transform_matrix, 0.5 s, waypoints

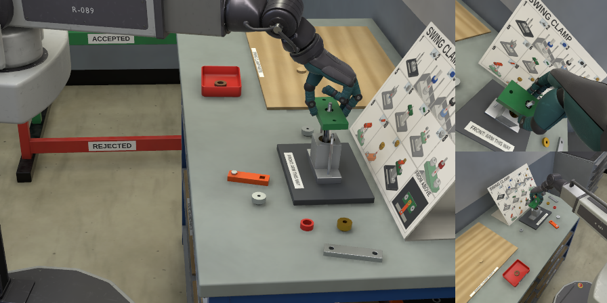R 718 -78 1015, 0 0 -100, 98 17 0, 45, tips 15 15 122, 24 75 123, 6 75 123, -8 28 65, -17 31 57. Camera 589 -1377 1661, -5 86 -50, 100 7 3
matrix: -0.173 0.985 0.002 0.718 0.985 0.173 -0.001 -0.078 -0.001 0.002 -1.000 1.015; gripper: 0.045; thumb: 0.015 0.015 0.122; index: 0.024 0.075 0.123; middle: 0.006 0.075 0.123; ring: -0.008 0.028 0.065; little: -0.017 0.031 0.057

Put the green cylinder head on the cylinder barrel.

matrix: -0.173 0.985 0.002 0.718 0.985 0.173 -0.001 -0.078 -0.002 0.002 -1.000 1.010; gripper: 0.030; thumb: 0.017 0.040 0.116; index: 0.023 0.063 0.121; middle: 0.006 0.062 0.119; ring: -0.008 0.028 0.063; little: -0.016 0.031 0.058
